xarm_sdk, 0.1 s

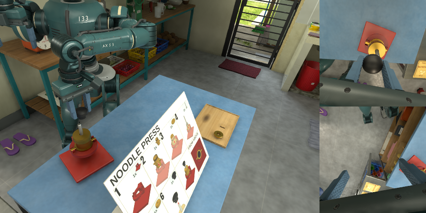R 327 -133 348, 0 0 -100, 0 100 0, 110. L 561 132 232, -1 0 -100, 73 -68 -1, 40. Base. Camera 1084 329 662, -79 8 -61, 5 100 7
right.set_servo_cartesian([326.7, -132.9, 348.4, 179.9, 0.0, 180.0])
right.set_gripper_position(850)
left.set_servo_cartesian([561.3, 132.4, 232.1, -179.7, 0.2, 47.3])
left.set_gripper_position(310)
base.move(0.0, 0.0, 0.0)

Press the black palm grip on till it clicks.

right.set_servo_cartesian([326.5, -132.6, 348.5, 179.9, 0.0, 180.0])
left.set_servo_cartesian([571.1, 122.4, 223.5, -180.0, 0.0, 47.2])
left.set_gripper_position(8)
base.move(0.1, 0.0, 0.0)
